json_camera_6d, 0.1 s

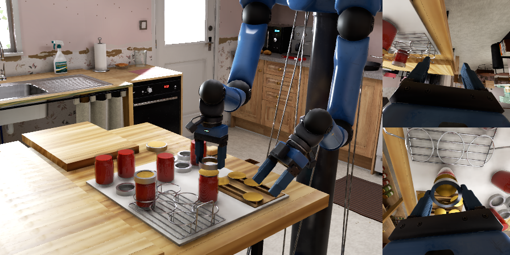R 59 107 1416, -1 95 30, -83 -18 53, 69. L 204 156 1235, -64 77 -3, 37 28 -89, 77. Base. Camera 669, 1 -95 -30
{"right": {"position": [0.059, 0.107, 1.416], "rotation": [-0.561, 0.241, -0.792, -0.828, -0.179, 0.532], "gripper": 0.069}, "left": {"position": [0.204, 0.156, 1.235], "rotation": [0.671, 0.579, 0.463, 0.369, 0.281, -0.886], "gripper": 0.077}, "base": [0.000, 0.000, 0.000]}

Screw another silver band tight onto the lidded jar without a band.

{"right": {"position": [0.056, 0.111, 1.413], "rotation": [-0.561, 0.241, -0.792, -0.828, -0.179, 0.532], "gripper": 0.063}, "left": {"position": [0.204, 0.156, 1.235], "rotation": [0.671, 0.579, 0.463, 0.369, 0.281, -0.886], "gripper": 0.077}, "base": [0.000, 0.000, 0.000]}
